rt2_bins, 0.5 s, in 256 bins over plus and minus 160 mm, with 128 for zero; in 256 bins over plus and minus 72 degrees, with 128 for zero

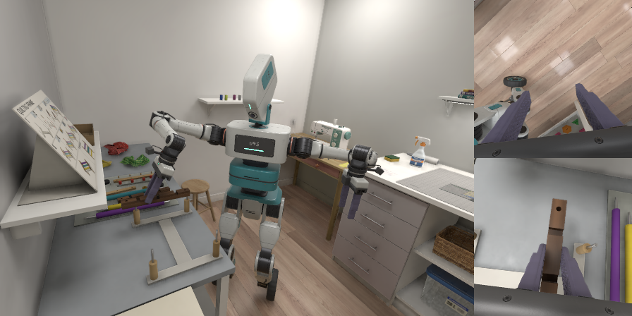R 538 -352 187, 31 -34 -89, -71 -70 2, 26. L 301 451 174, 0 0 -100, 97 26 0, 80. Base. Camera 1283 189 709, -91 -22 -35, -26 96 7

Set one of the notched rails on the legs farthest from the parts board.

0 183 207 125 128 128 128 225 128 128 128 128 128 128 95 128 128 128
